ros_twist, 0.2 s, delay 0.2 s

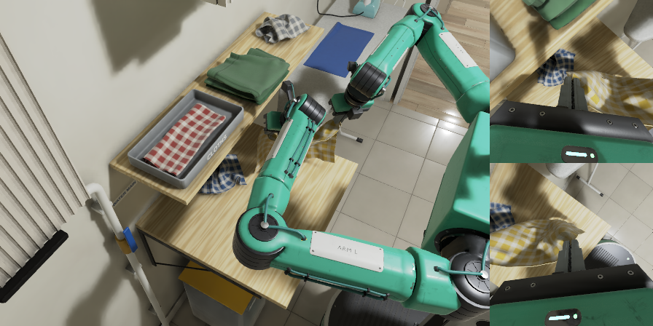R 474 -178 271, 28 -18 -94, -70 -71 -7, 2. L 635 -33 269, 58 -21 -79, -69 -64 -34, 2. Base. Camera 285 716 1110, 32 -55 -77, -87 -50 -1

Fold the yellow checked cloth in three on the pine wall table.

right_twist: {linear: {x: -0.064, y: 0.083, z: -0.003}, angular: {x: 0.00, y: 0.03, z: -0.66}}
right_gripper: {position: 0.000}
left_twist: {linear: {x: 0.004, y: -0.036, z: -0.001}, angular: {x: 0.37, y: -0.16, z: -0.55}}
left_gripper: {position: 0.000}
cmd_vel: {linear: {x: 0.000, y: 0.000}, angular: {z: 0.00}}
